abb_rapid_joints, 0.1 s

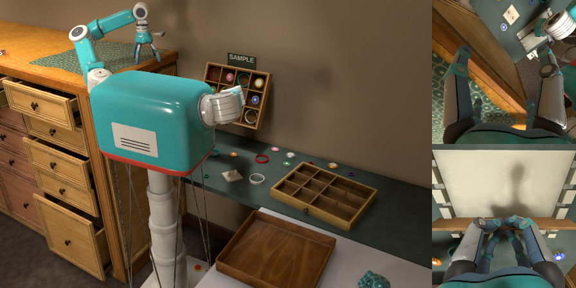R joints 79 1 -96 82 77 -69 62, 307 84 37, -1 0 -100, 79 61 0, 5, tips 0 -9 122, 10 0 122, 0 9 122, -10 0 121. L joints 98 76 -60 106 -63 109 -31, 386 289 461, 0 0 -100, 0 -100 0, 126, tips 0 73 123, 73 0 123, 0 -73 123, -73 0 123. Torso joints 539. Base. Camera -1083 -797 1021, 78 38 -50, 43 -90 -2
T_ROB_R: MoveAbsJ [79.0,0.7,-95.8,81.8,77.0,-68.9,62.2], vmax, fine, tool0;
T_ROB_R: g_MoveTo 5.2;
T_ROB_R: Set_thumb [0.0,-9.3,121.6];
T_ROB_R: Set_index [9.9,0.0,122.2];
T_ROB_R: Set_middle [0.0,9.4,122.4];
T_ROB_R: Set_ring [-9.6,0.0,121.5];
T_ROB_L: MoveAbsJ [97.7,75.5,-59.9,106.4,-63.3,108.9,-31.1], vmax, fine, tool0;
T_ROB_L: g_MoveTo 126.1;
T_ROB_L: Set_thumb [0.0,72.7,123.1];
T_ROB_L: Set_index [72.8,0.0,123.1];
T_ROB_L: Set_middle [0.0,-72.8,123.1];
T_ROB_L: Set_ring [-72.8,0.0,123.1];
Set_torso [538.7];
Set_base [0.0,0.0,0.0];

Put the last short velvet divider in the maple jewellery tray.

T_ROB_R: MoveAbsJ [82.3,3.2,-94.5,86.3,79.3,-69.9,64.6], vmax, fine, tool0;
T_ROB_R: g_MoveTo 0.0;
T_ROB_R: Set_thumb [0.0,11.3,106.8];
T_ROB_R: Set_index [-19.6,0.0,97.4];
T_ROB_R: Set_middle [0.0,-21.4,97.5];
T_ROB_R: Set_ring [19.2,0.0,98.7];
T_ROB_L: MoveAbsJ [97.7,75.5,-59.9,106.4,-63.2,108.9,-31.1], vmax, fine, tool0;
